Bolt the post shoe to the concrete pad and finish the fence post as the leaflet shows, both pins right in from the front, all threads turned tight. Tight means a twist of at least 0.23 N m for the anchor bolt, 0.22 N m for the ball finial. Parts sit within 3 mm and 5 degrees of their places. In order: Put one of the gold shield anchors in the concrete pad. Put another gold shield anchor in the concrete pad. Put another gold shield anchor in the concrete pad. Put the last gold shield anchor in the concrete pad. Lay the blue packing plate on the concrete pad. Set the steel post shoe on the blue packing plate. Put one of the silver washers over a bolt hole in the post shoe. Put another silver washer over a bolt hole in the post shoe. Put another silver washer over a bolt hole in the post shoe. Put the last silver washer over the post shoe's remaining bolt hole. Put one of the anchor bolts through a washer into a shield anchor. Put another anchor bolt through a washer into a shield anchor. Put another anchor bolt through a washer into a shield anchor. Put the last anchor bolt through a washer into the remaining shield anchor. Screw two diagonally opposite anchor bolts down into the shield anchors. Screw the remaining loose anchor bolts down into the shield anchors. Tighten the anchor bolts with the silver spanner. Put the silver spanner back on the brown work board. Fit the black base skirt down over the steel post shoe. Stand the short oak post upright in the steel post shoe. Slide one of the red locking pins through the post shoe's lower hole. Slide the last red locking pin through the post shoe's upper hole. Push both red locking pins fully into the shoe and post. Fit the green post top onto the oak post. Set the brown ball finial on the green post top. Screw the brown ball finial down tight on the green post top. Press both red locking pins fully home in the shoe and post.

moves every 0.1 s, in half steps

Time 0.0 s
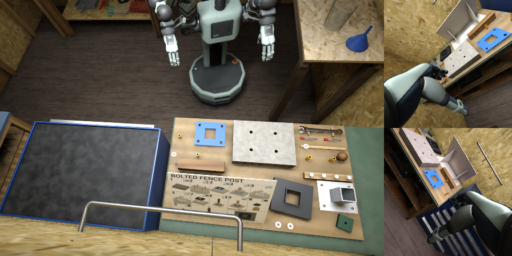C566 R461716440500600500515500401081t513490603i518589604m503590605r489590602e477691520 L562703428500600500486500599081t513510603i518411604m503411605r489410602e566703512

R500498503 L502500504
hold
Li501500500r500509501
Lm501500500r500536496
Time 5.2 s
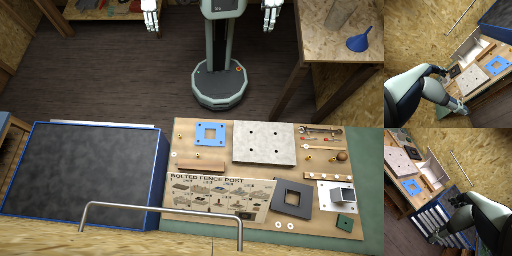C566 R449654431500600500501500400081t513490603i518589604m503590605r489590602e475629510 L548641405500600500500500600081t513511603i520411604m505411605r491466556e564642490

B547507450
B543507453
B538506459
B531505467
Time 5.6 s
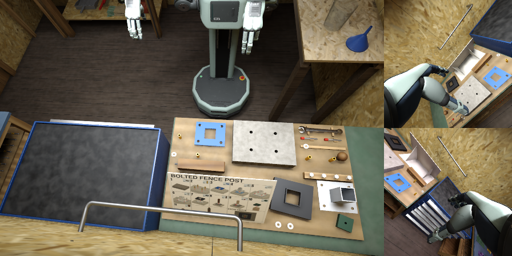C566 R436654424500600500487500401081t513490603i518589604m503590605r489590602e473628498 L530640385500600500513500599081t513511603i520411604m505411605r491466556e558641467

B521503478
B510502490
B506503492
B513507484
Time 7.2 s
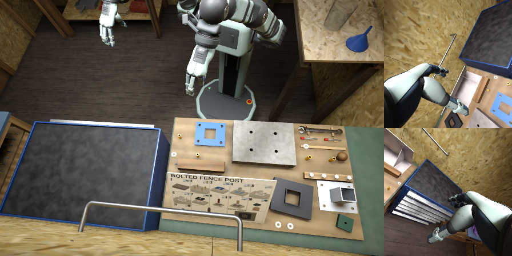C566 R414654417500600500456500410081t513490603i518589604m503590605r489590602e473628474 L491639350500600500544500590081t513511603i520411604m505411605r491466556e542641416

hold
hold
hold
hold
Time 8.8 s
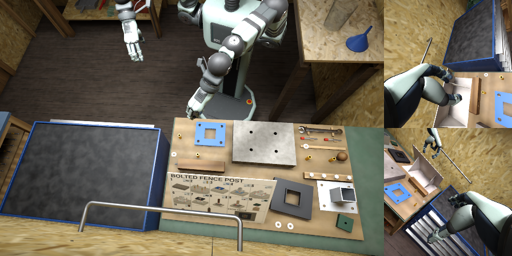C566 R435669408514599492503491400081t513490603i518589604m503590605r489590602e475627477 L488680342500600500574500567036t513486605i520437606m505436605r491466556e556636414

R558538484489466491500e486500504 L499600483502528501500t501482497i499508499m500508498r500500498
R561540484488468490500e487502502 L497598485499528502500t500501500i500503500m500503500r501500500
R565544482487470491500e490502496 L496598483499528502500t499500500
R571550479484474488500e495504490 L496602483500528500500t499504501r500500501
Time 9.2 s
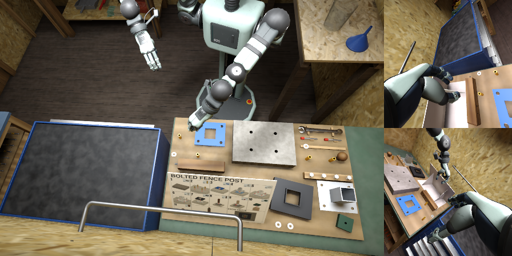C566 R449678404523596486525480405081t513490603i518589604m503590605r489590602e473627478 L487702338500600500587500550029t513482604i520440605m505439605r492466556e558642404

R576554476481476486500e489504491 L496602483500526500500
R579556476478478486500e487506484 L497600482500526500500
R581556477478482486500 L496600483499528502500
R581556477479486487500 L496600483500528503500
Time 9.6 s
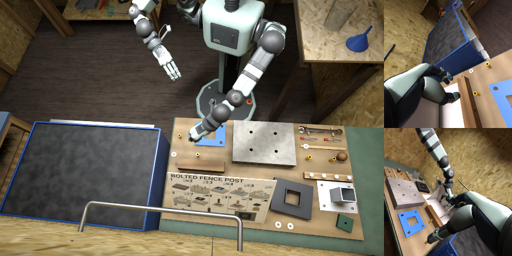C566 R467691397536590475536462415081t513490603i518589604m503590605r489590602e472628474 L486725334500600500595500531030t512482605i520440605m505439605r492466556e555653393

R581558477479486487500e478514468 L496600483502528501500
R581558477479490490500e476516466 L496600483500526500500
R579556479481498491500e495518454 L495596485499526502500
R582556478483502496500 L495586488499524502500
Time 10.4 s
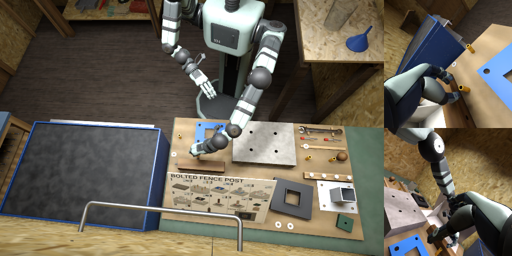C566 R503716384542577453532438428081t513490603i518589604m503590605r489590602e471638454 L484759328499600501600501503030t512482605i520440605m505439605r492466556e549686380

R579556479490512502500e500540448
R582554478492516506500e511536454
R581554477495518509500e531532461
R571546479496516510500e543526471
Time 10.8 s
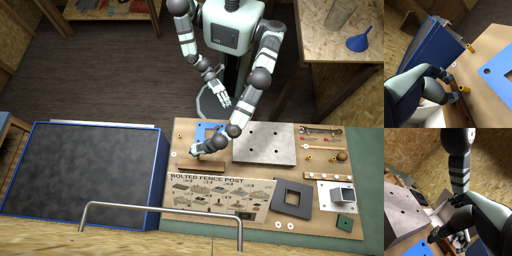C566 R521729378533577445526436427081t513490603i518589604m503590605r489590602e474645444 L484759328499600500600501502030t512482605i520440605m505439605r492466556e549686380

R563540483499514510500e528530471
R558536484499512510500e508544460 L502498504
R556536485498512509500e489572443
R558538484498514509500e481602433
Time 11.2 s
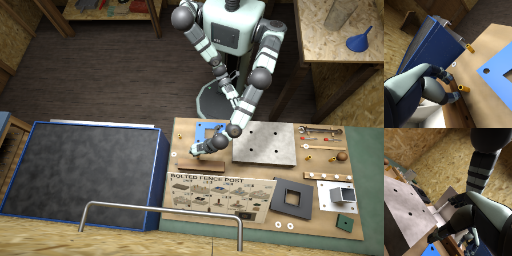C566 R534737374523578441522437425081t513490603i518589604m503590605r489590602e477656435 L484759328499600500600501503030t512482605i520440605m505439605r492466556e549686380

R550532485498514509500e486604443
R538522490498510509500e494586461
R523512498e500552479
R507504504500502503500e501518493
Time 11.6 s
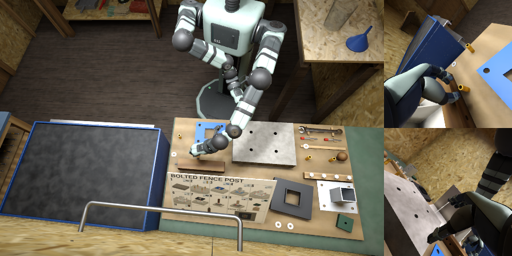C566 R540742371515579440520438424081t513490603i518589604m503590605r489590602e475674426 L484759328499600500600501503030t512482605i520440605m505439605r492466556e550686380

hold
hold
hold
hold
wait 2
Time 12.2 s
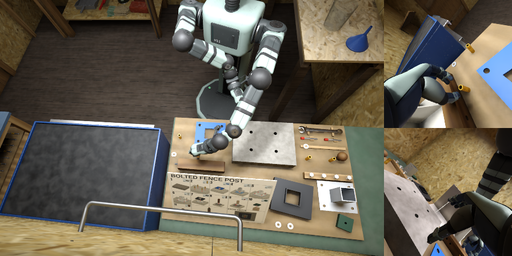C566 R540742371515579440520438424081t513490603i518589604m503590605r489590602e475675426 L484759328499600500600501503030t512482605i520440605m505439605r492466556e549686380

R499496504 L499496507
R498496506
L500496506
hold
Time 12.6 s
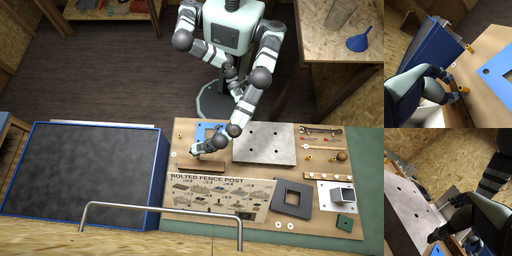C566 R540742371515579440520438424081t513490603i518589604m503590605r489590602e474675426 L484759329499600500600501503030t512482605i520440605m505439605r492466556e550685380

hold
hold
L493516502500500497500
L487532500
R500498503 L489538501
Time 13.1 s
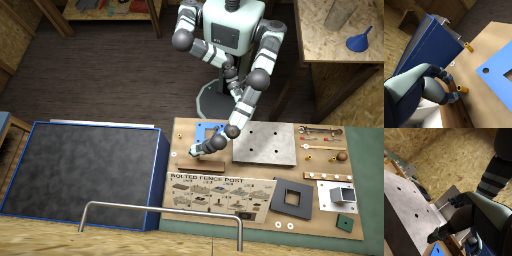C566 R540742371515579440520438424081t513490603i518589604m503590605r489590602e474675426 L483762328500600500600500502030t512482605i520440605m505439605r492466556e548690380

L493536502
L497532503498502499500
L499524504
L499512504500500500500
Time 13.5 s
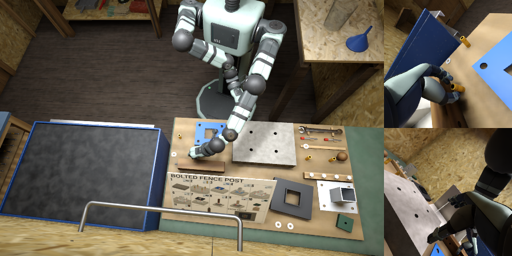C566 R540742371515579440520438424081t513490603i518589604m503590605r489590602e474675426 L482769328501600500600499502030t512482605i520440605m505439605r492466556e546697380

L500504506
hold
Lt500497500i500502500m500502500
Lt500494500i500506500m500505500
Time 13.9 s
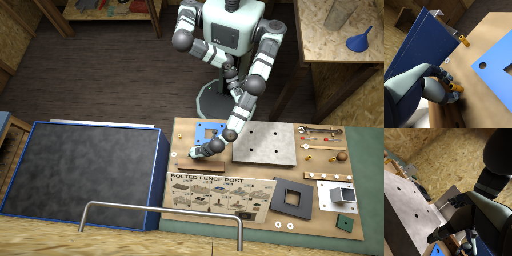C566 R540742371515579440520438424081t513490603i518589604m503590605r489590602e475675426 L482770328501600500600499502029t512481605i520440606m505440605r492466556e546698380

Lm500505500
Lt500495500i500506500m500505500
Lt500496500i500506500m500505500
Lt500496500i500506500m500505500
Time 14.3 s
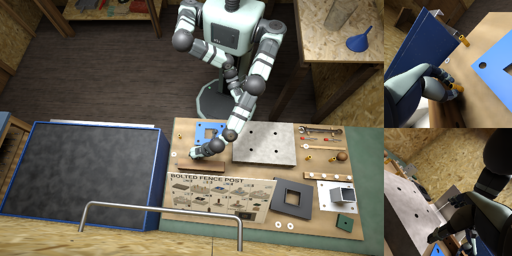C566 R540742371515579440520438424081t513490603i518589604m503590605r489590602e475675426 L482770328501600500600499502015t512475605i520448606m505446605r492466556e546698380

Lt500495500i500506500m500505500
Lt500495500i500506500m500505500
Lt500500499i500501500m500505500
Lt501496499i500504499m500501499
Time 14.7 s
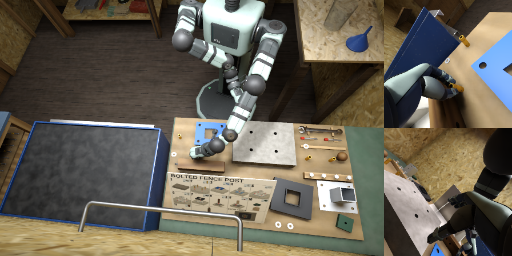C566 R540742371515579440520438424081t513490603i518589604m503590605r489590602e475675426 L482770328501600500600499502009t512473605i520451606m505451606r492466556e546698380

Lt501491497i499505498m500502498r500500498
hold
Lr500500497
Lm500503499
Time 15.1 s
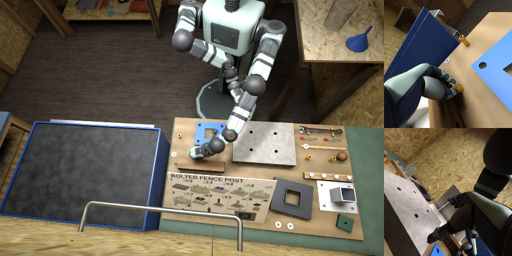C566 R540742371515579440520438424081t513490603i518589604m503590605r489590602e475675426 L482770328501600500600499502008t512472604i520452606m505451605r492466553e546698380

Li499505498r500500498
hold
Lr500500498
L500494503r500500498
L502476504t502492498r500500498
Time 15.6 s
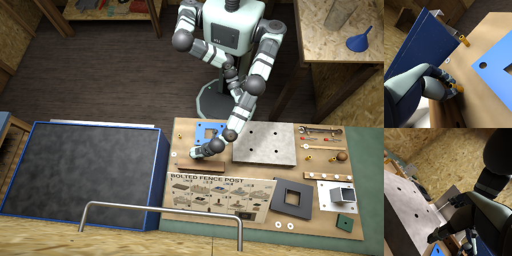C566 R540742371515579440520438424081t513490603i518589604m503590605r489590602e474675426 L482770328501600500600499502008t512472604i521452606m506451605r492466550e546698380

L505458504r500499498
L522452506
L543454505500504500500
L565454504500506500500
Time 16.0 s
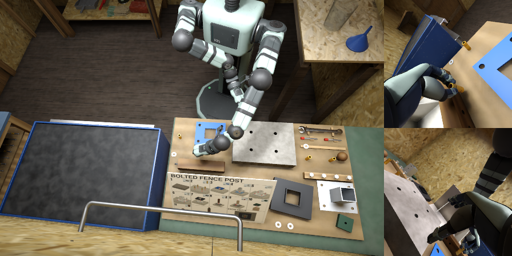C566 R540742371515579440520438424081t513490603i518589604m503590605r489590602e474675426 L489760328500600500600500500008t513472604i521452606m506451605r492465549e550687379

L584456504500506500500
L594460505500508500500
L594464505500508500500
L595470503500508500500
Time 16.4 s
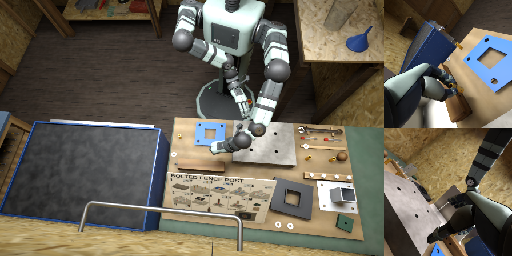C566 R540742371515579440520438424081t513490603i518589604m503590605r489590602e475675426 L509752327500600500600500495008t513472604i521452606m506451605r492465549e563674379

L597478504501508498500
L598488506501508498500
L598492506500508500500
L598496506500508500500
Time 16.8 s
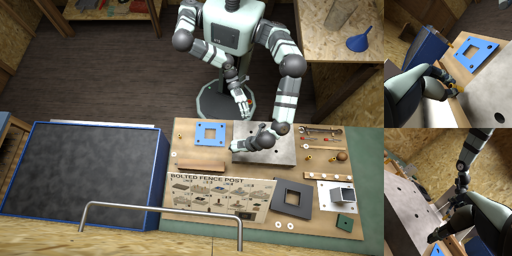C566 R540742371515579440520438424081t513490603i518589604m503590605r489590602e474675426 L531749327500600500599500489008t513472604i521452606m506451605r492465549e576669380

L600498504501508498500
L601498505501508498500
L600498504500508500500
L600498504500508500500
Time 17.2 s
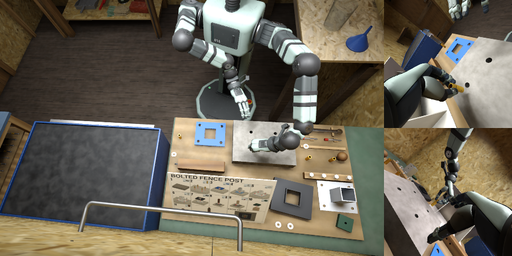C566 R540742371515579440520438424081t513490603i518589604m503590605r489590602e474674426 L554750327500600500598500483008t513472604i521452606m506451605r492465549e588670381

L598498506500508500500
L595498506500508500500
L588498505501506498500
L569504506501504498500
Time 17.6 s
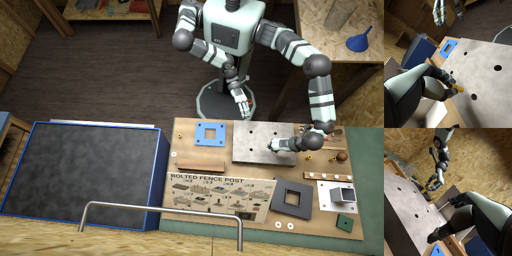C566 R540742371515579440520438424081t513490603i518589604m503590605r489590602e474674426 L575750327500600501597500477008t513472604i521452606m506451605r492465549e600675382

L544512504498504499500
L520518504
L505522504
L499514504
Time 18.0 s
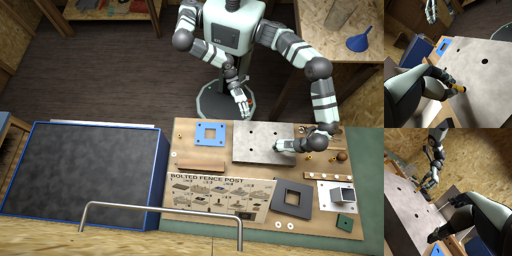C566 R540742371515579440520438424081t513490603i518589604m503590605r489590602e474674426 L579754327500600500597500476008t513472604i521452606m506451605r492465549e602679382

L499504504
hold
hold
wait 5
L496496505
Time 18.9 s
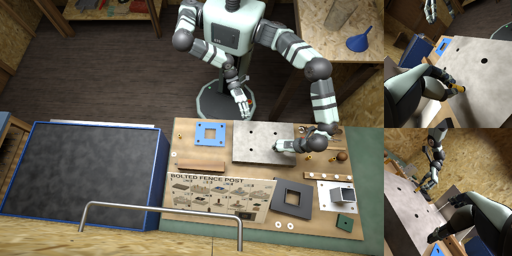C566 R540742371515579440520438424081t513490603i518589604m503590605r489590602e474674426 L579755327500600500597500476008t513472604i521452606m506451605r492465549e602679382

hold
hold
hold
L495502503505500491500
L490504502507500482500
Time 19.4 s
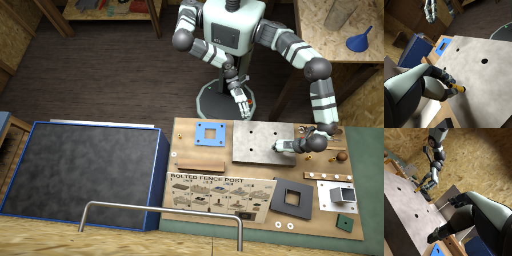C566 R541742371515579440520438424081t513490603i518589604m503590605r489590602e474674426 L579755327503600501597497476008t513472604i521452606m506451605r492465549e601679381

L487502502509500481500
L489502504507500482500
L495504503
L499504504
